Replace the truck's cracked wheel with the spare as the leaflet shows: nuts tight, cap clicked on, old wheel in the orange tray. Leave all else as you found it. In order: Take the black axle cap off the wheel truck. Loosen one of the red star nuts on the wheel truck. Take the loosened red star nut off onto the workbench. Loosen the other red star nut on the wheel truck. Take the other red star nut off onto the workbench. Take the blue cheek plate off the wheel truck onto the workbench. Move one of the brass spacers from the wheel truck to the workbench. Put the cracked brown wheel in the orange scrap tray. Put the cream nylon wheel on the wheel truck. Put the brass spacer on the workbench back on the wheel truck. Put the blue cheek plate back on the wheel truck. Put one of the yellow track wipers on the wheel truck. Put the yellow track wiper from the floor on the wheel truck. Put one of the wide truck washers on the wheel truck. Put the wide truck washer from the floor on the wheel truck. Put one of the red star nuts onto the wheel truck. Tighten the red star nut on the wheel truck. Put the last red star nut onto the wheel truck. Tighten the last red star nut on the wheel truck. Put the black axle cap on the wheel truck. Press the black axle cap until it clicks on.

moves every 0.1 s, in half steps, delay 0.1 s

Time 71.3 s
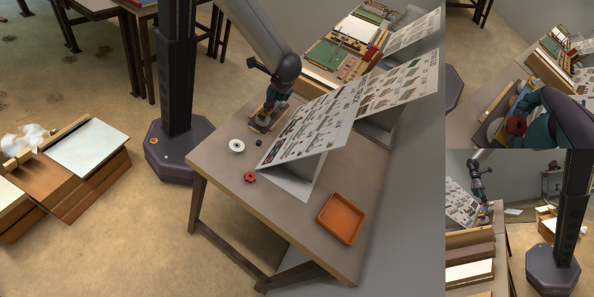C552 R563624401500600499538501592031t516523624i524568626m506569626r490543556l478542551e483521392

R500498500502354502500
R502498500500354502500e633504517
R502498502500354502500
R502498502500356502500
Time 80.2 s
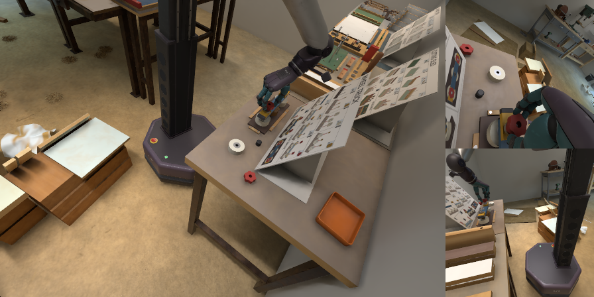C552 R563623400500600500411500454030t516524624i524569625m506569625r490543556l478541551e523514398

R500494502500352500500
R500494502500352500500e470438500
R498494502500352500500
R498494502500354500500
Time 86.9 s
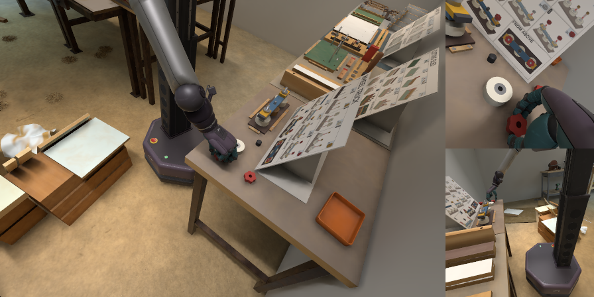C552 R522645354500600500594500467031t515523624i524568625m507569625r490543556l478541551e449531403

Rt501498500i500502500m499502500
Rt500496500i500504500m500504500
Rt500492500i500509500m500509500r500499502l500499501
Ri499509500m500509500r500498503l500499503
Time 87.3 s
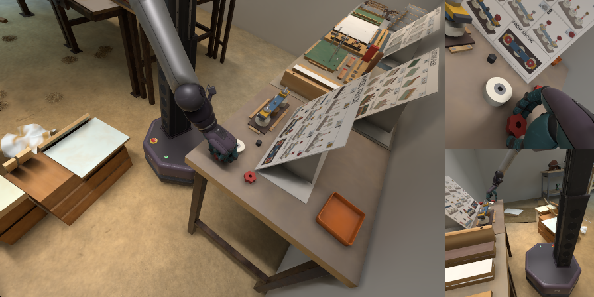C552 R521644354500600500594500467036t515520624i524571625m506572625r490543556l478541551e449530403

Rt500496500m500505500r500498506l501498506
Rr500500504
Rr500500503
Rr500500502l500500502
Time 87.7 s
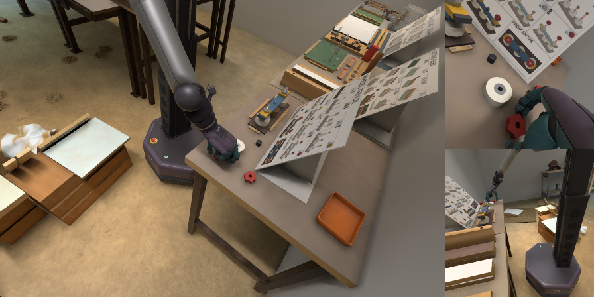C552 R521644354500600500594500467050t515514624i523579625m506580625r490541562l478539556e449530403

Rr500500502
Rr500500502l500500502
R499494504r500500502
R499488504
R500478502r500499501l501500501
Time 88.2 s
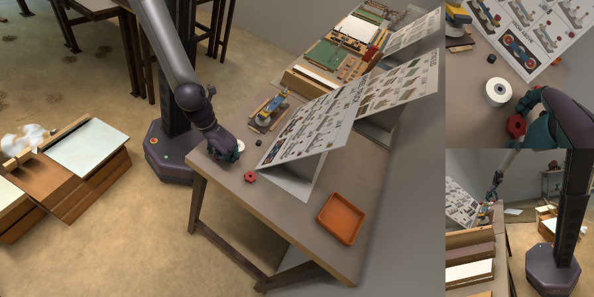C552 R521644354500600500594500467051t515514624i523580625m506580625r490541565l478539559e449530403

R500468502
R501462504505500497500r500499501
R505464509516502490500
R515464520522502487500
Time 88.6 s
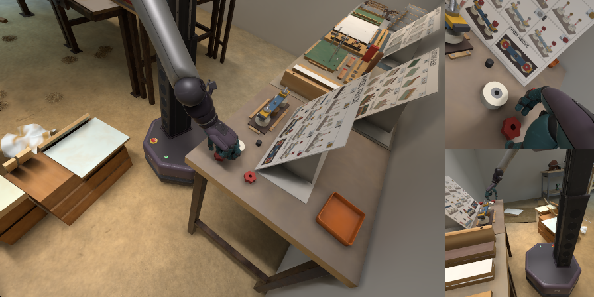C552 R522639355501600501594499467051t515514624i523580625m506580625r490540566l479539560e449526403

R534460541518504490500
R553452566509504495500
R572446589502504498500
R584446603500504500500
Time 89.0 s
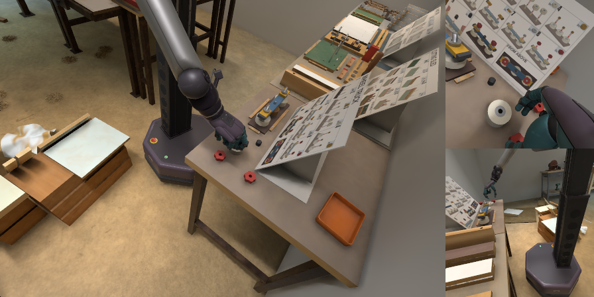C552 R528632362506599510594498465051t515514624i523580625m506580625r490540566l479539560e448523404

R591450610
R590454614500504500500
R590458616
R592462616500504500500
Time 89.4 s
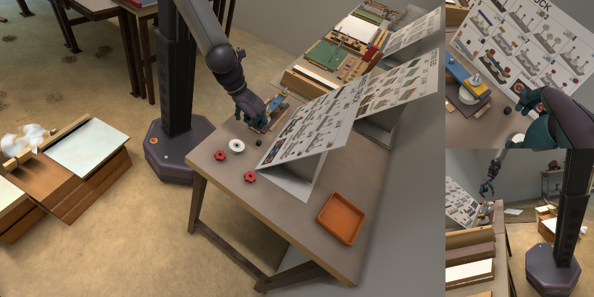C552 R544624380507599510593497463051t515514624i523580625m506580625r490540566l479539560e457508400

R594468617
R594476617500504500500
R594484619
R589496614500504500500
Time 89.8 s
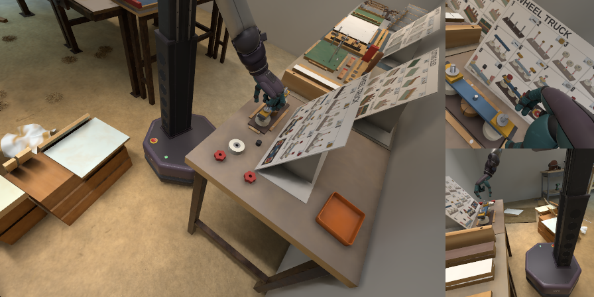C552 R560619399507599510592497461051t515514624i523580625m506580625r490540566l479539560e476497396

R578512602500504500500e624510496
R561528580500504500500e600532496
R541540554e566544493
R522538529500502500500e541546496
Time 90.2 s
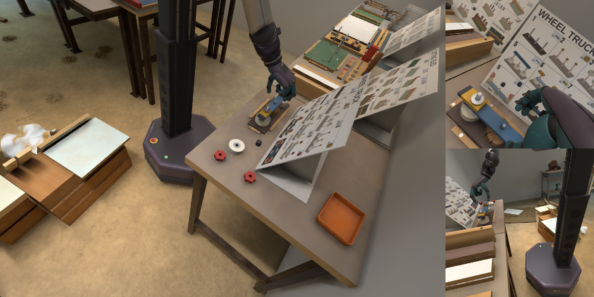C552 R573621416507599510591498459051t515514624i523580625m506580625r490540566l479539560e498497395

R508524513e517530496
hold
hold
hold
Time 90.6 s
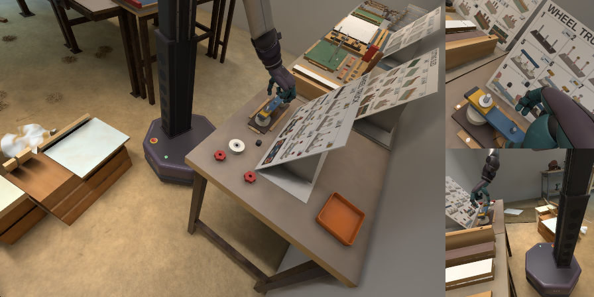C552 R575625418507599510591498458051t515514624i523580625m506580625r490540566l479539560e503503394

hold
hold
R498500500
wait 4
Rt500495501i500507502m500504501r500500503
Rt500486501i499516501m499512501r500500521l501497511
Rt500479500i498519500m498520501r497523548l499507535
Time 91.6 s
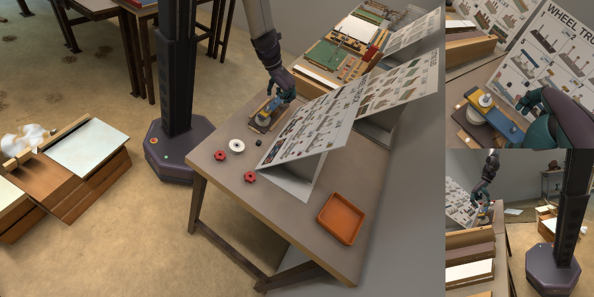C552 R575626418507599510591498458057t515511625i523585627m506582626r490540569l479539560e503503394

Rt500480498i498515498m498521499r497552551l495538547
Ri499510498m499515499r497564530l491565529
Rr500539507l494555506
Rr501518498l499524495
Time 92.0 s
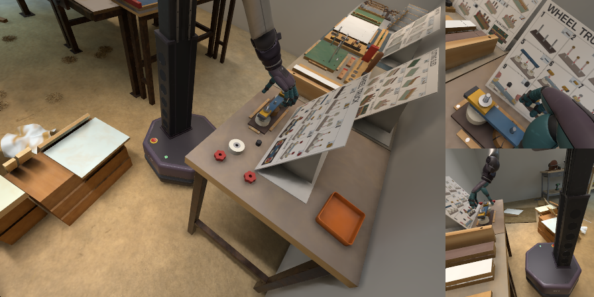C552 R575626418507599510591498458096t515489623i521604625m504605626r487596624l472588609e503503394

Rr501507498l500509495
hold
Rt500515501i499486501m500489499r500490499l500496502
R498502502t500516501i499485501m500488499r500488500
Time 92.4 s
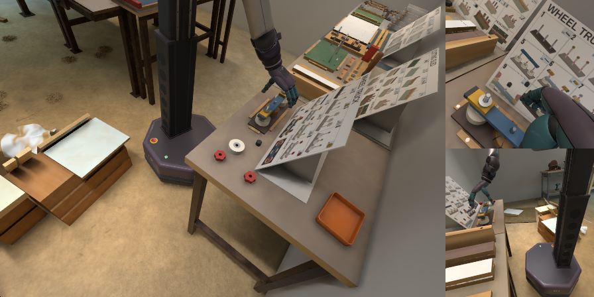C552 R575625418507599510591498458096t515489623i521605625m504606626r488605622l472603602e503503394

R498504500t500514501i500488500m500489500r500488500
R498504500t500512500i500490500m500487500r500488500l500495503
Rt500512500i500488500m500488500r500488500l500487503
R500502502t500505500i500490500m500488500r500488500l500492503
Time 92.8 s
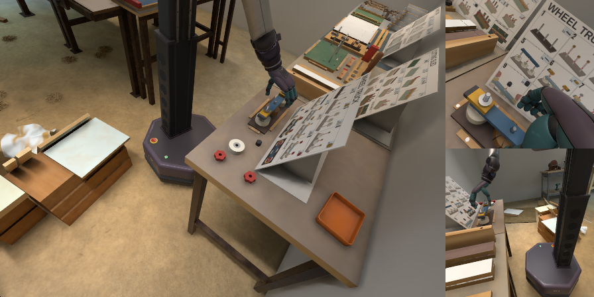C552 R575626418507599510591498458063t515509625i521586626m504588625r488587622l472595607e502504394

R500504502t500503500i500495500m500495500r500495500l500493501
Rt500503500i500498500m500495500r500497500l500496500
R498504500t500503500
R498504500t500501500i500498500m500499500l500496500
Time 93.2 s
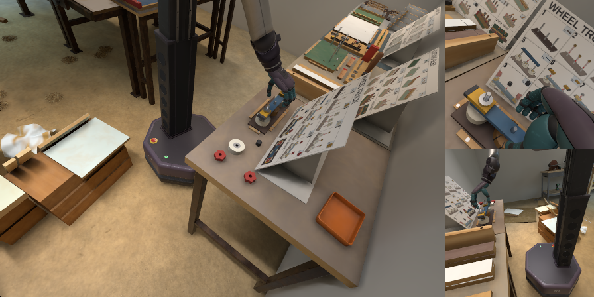C552 R575627418507599510591498458049t515514625i521578626m504579625r488580622l472583610e503504394

R498504500t501508499i500495499m500498500r500499500
Rt500501500i501500500m500499500
R498512500i500502500
R498534500
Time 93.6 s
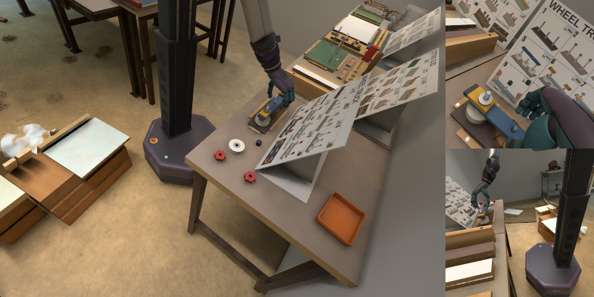C552 R575628417507599510591498458043t515518624i521576625m504578625r488579622l472580610e503505394

R498546500500498500500
R500542502
R500526502
hold
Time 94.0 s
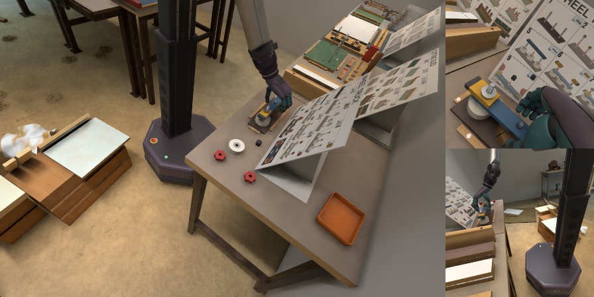C552 R575634417507599510591498459046t515516625i521578625m504578625r488578622l472580610e503511393

hold
hold
Rt500505500i500495500m500495500r500495500l500497500
Rt500512500i500488500m500488500r500488500l500489500
Rt500512500i500488500m500488500r500488500
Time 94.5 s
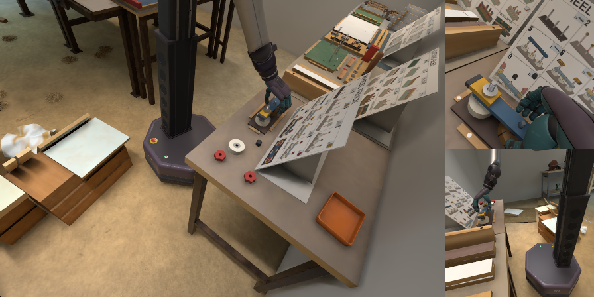C552 R575635417507599510591498459044t515517625i521577625m504576625r488577622l472580610e503513393

hold
Rt500505498i500497499m500501499l501496500
Rt501516494i500492497m500500498
Rt502526491i500487496m500496498
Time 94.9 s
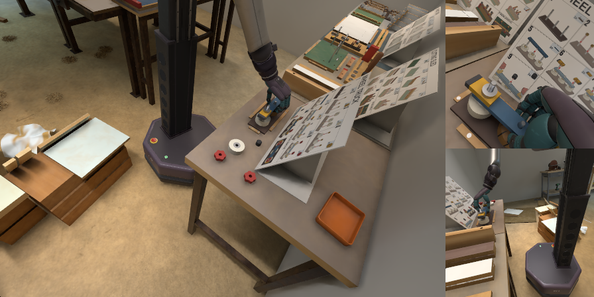C552 R575635417507599510591498459028t515525625i521569626m504566625r488566622l472569610e503513393

Ri500486495
Rt502525492i499483495m500493498r500498500l500498500
R500496500500502500500i499482495m500493498r500497500
R500494500500504500500
R500492500t502525491r500496499
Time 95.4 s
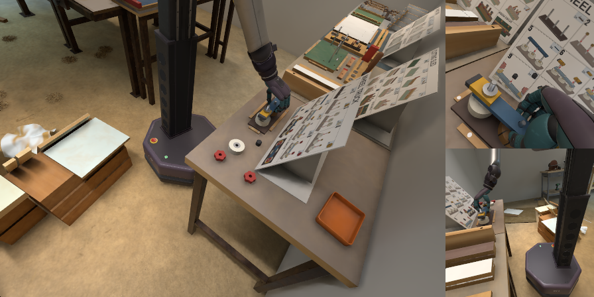C552 R575636417507599510591498459025t515528624i521569625m504567624r488564622l473566610e503513393

R500490500
hold
hold
R498494502
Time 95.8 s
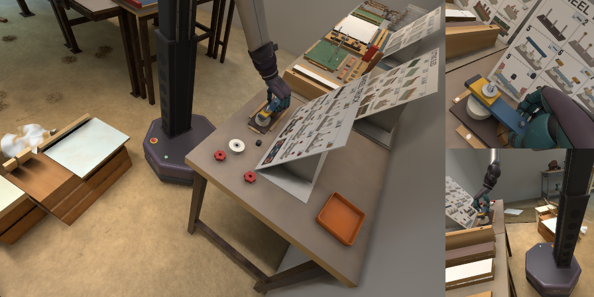C552 R575635417507599510590498457025t515528624i521569625m504566625r487563622l473565610e503512393

hold
hold
R498490502
R498484502
R498484502
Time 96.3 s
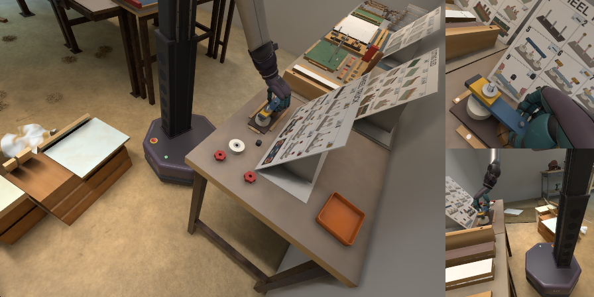C552 R575634417507599510590498457025t515528624i521569625m504566625r487563622l473565610e503512393

R498486502
hold
hold
hold
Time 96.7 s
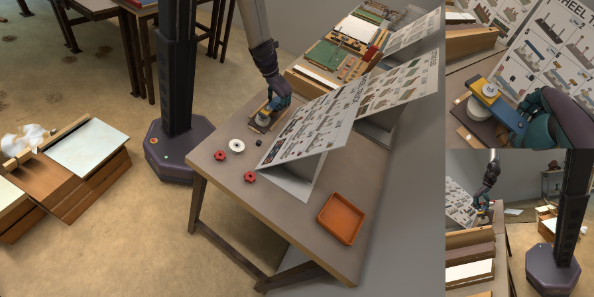C552 R575633417507599510590498457025t515528624i521569625m504566625r487563622l473565610e503510393

hold
R498490500
R498484500
R498484500
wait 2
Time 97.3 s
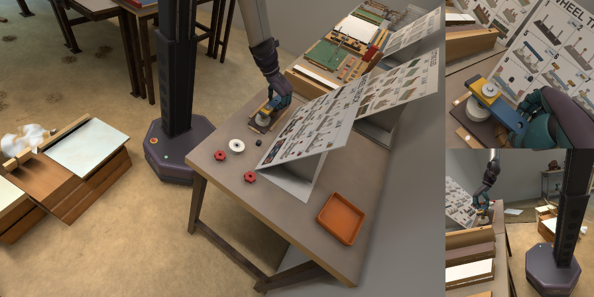C552 R575631417507599510590498457025t515528624i521569625m504566625r487563622l473565610e503509393

hold
R498490502
R498484502
R498484502
hold
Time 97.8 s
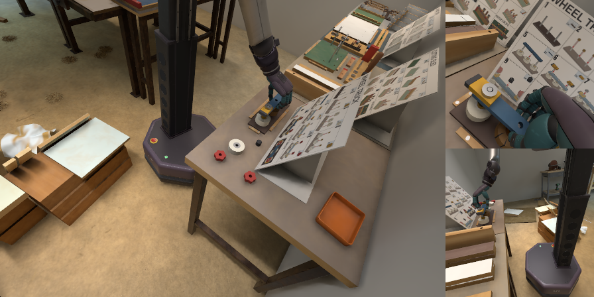C552 R575630417507599510590498457025t515528624i521569625m504566625r487563622l473565610e503508394

hold
hold
R500488500500498500500
R500484500t501525491i500484495m500493497r500496498
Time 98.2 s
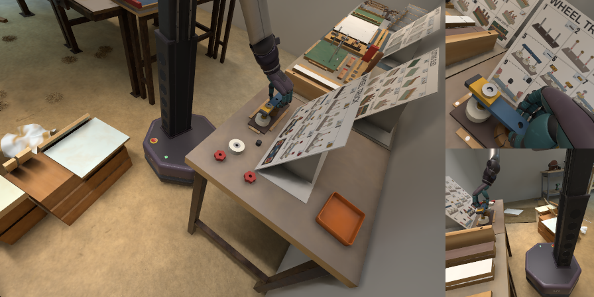C552 R575629417507599510590498457025t515528624i521569625m504566625r487563622l473565610e503507394

R500484500
hold
hold
hold
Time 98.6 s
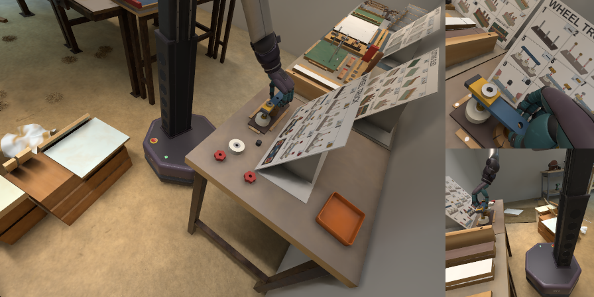C552 R575628417507599510591498458025t515527624i521569625m504566624r487563621l473565610e503505394

R498488502
R498484502
R498484502
hold
hold
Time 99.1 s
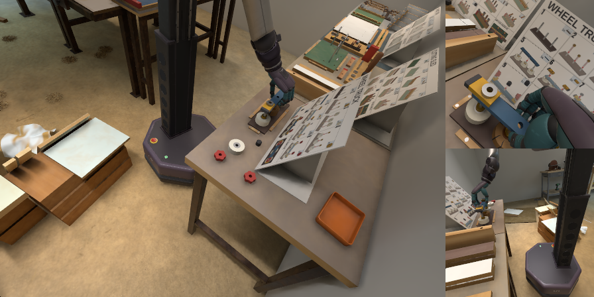C552 R575626417507599510591498458025t515527624i521569625m504566624r487563621l473565610e503503394

hold
R498488502498502500500r501498499
R498484502e496492501
R498484502e494492501
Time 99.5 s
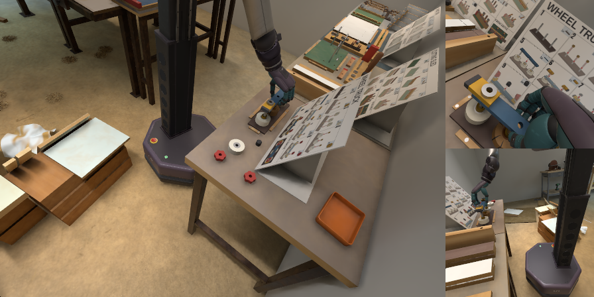C552 R575626417507599510591498458025t515528624i521569625m504566624r488563621l473565610e503503394

R498490500500500500500e496498501
R498494500e502498502
hold
hold
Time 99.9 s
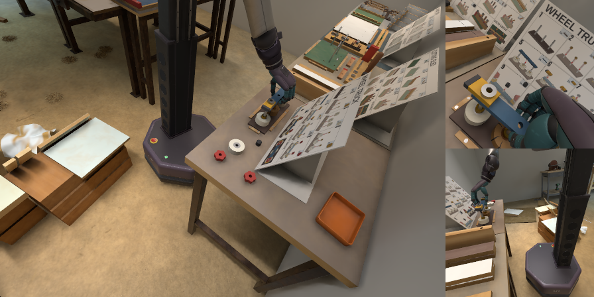C552 R575625417507599510590498457025t515528624i521568625m504566624r488563621l473565610e502502394

R498488502
R498484502
R498484502
hold
hold
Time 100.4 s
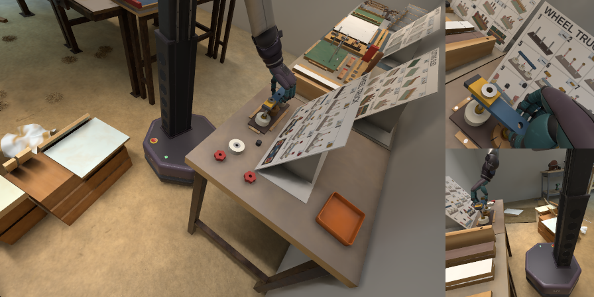C552 R575623417507599510590498457025t515528624i521568625m504566624r488563621l473565610e502500395

hold
R498486500
R496476497500506500500
R490464486500526500500
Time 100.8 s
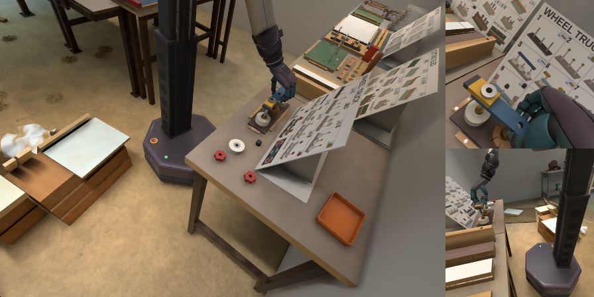C552 R575622417507599510590498457025t515528624i521568625m504566624r488564621l473565610e502500395

R482460471500548500500
R467460447500562500500
R455460423498566500500e475464508
R443464403498564500500e462464509
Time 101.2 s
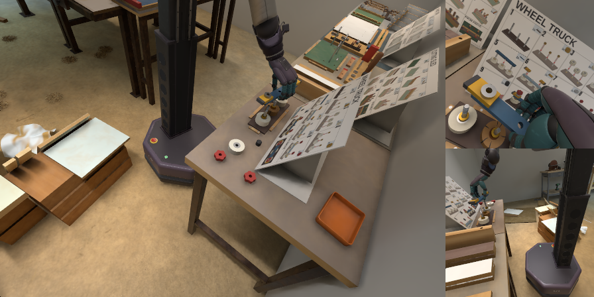C552 R572616411510599508576498435025t515528624i521568625m504566624r488564621l473565610e503494396

R439468394500558500500e458464510
R437472392500554500500e462464511
R439476392500550500500
R439480392500548500500
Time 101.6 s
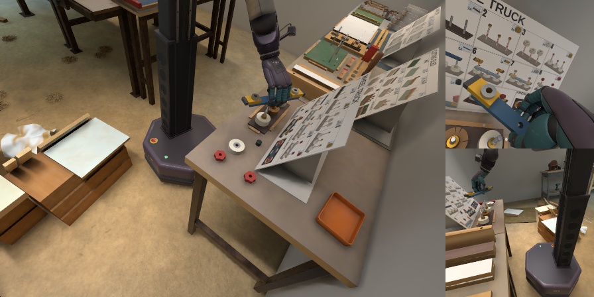C552 R562612393512599504549498413025t515528624i521568625m504566624r488564621l473565610e495488398

R439484392500546500500
R437488392498546502500e485484508
R437494392498548502500
R437498392498550502500
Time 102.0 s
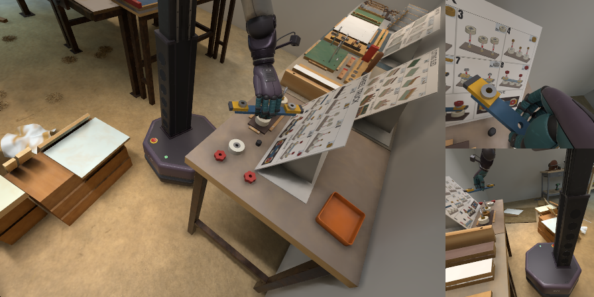C552 R551610374512599501523498403025t515528624i521568625m504566624r488564621l473565610e491484399

R439504392500552500500t503525491i499484495m501492497
R443516395500556500500e514526490
R446530401500560500500
R454546416498566500500
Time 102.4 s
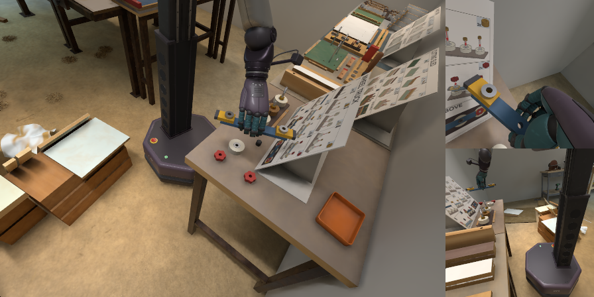C552 R541612356512599497492498400025t515528624i521568625m505566624r488564621l473565610e491485399

R463562438498564502500
R477584464500550502500
R488600484500530502500
R496604497500514500500
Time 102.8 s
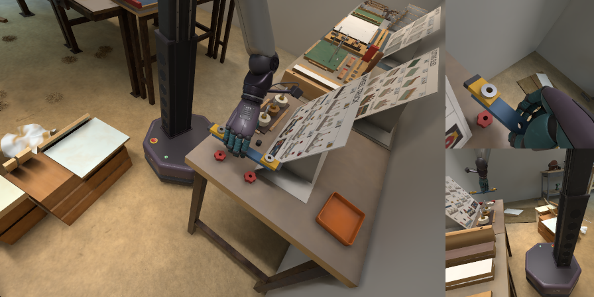C552 R535624345510599493459498409025t515528624i521568625m505566624r488564621l473565610e496496395

R498596502e518592488
R499570504e509572493
R497546504
R498520502
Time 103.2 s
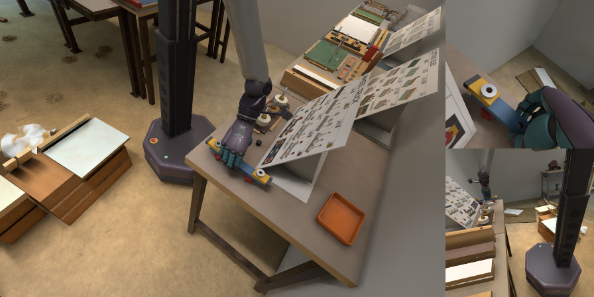C552 R535640345510599493455498411025t515528624i521568625m505566624r488564621l473565610e500512393

R500506502
R500498502
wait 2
R500496502t502519494i499488497m500494498r500499500
Rt501507498i500496499m500498499
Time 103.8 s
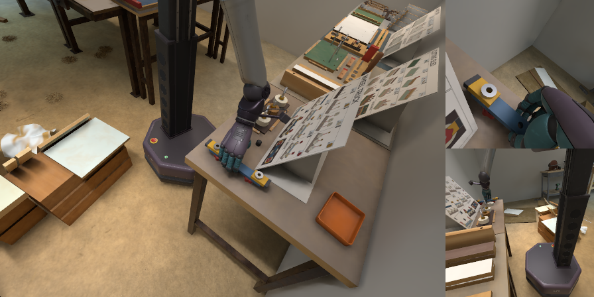C552 R535642345510599493455498411025t515528624i521568625m505566624r488564621l473565610e500515393

Rt500499500i500501500m500501500r500501500l500501500
R500494502t500497500i500503500m500503500r500503500l500504500
R500488502t500496500i500505500m500505500r500506500l500506500
R497482504t500490500i500509500m500509500r500511500l500512500
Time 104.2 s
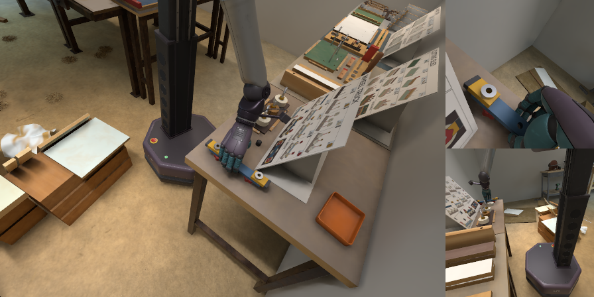C552 R535642344510599493455498411029t515525624i521570625m505568625r488565621l473567610e500515393

R497472504t500492500i500505500m500507501r500510500
R500464502500500502500t500496500i500501500
R502468502506494511500i500499500
R507472507513488520500
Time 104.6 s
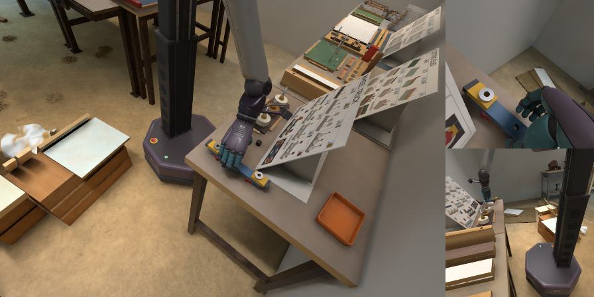C552 R535638345509599492455497411045t515517624i521577625m505576625r488576621l473578610e500511393

R515472522514478518500
R525466540508468511500
R533458565503462505500
R544452587502460502500e506444511
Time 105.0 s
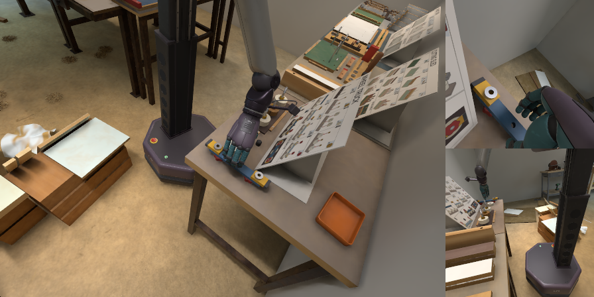C552 R537633348501600499465500406044t515517624i521576625m505576625r488577621l473579610e503505394

R555452605500460500500
R560454614500460500500
R564460618500462500500
R563462620500464500500e530468516
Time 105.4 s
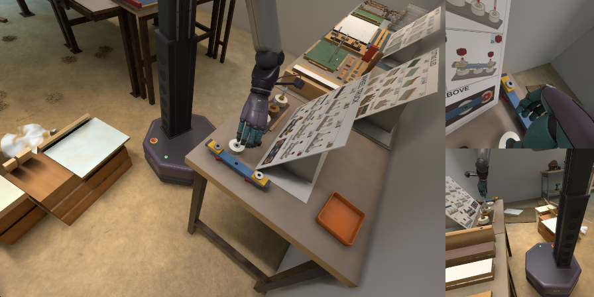C552 R545625364500600500489500401044t515517624i521576625m505576625r488577621l473579610e505496396

R563468620500466500500e534476515
R563472620502466500500e538482516
R563476620502466500500e546488517
R565482623502464498500
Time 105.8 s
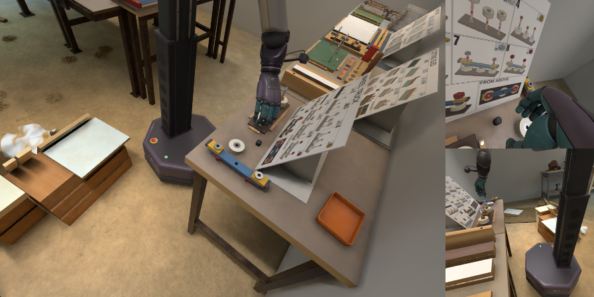C552 R557620384499600499509499400044t515517624i521576625m505576625r488577621l473579610e511491399

R563492622500462498500
R561504620500458498500
R553520605500456500500e555532510
R544534585500458500500
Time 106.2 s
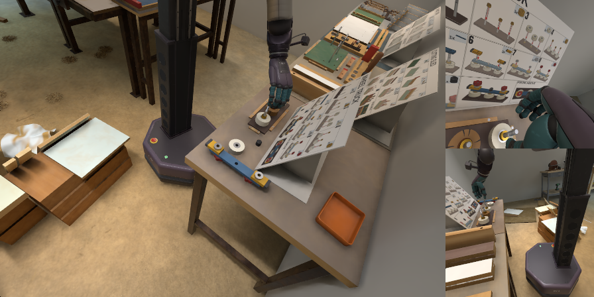C552 R568618404500600500531500405044t515517624i521576625m505576625r488577621l473579610e521491402

R528542557500462500500
R515542535500470500500
R506530517502480500500
hold
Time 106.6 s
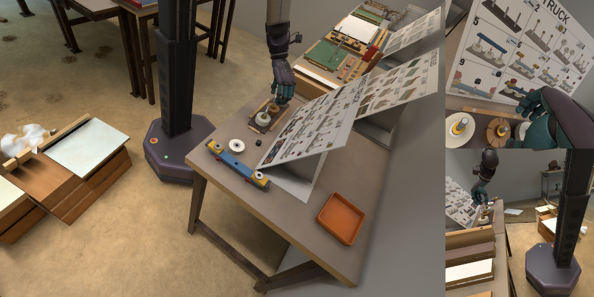C552 R575624416499600499552500415044t515517624i521576625m505576625r488577621l473579610e527498403

hold
hold
hold
Rt500499500i500501500m499499500
Rt500493501i499509501m500490495r500494498l500499499
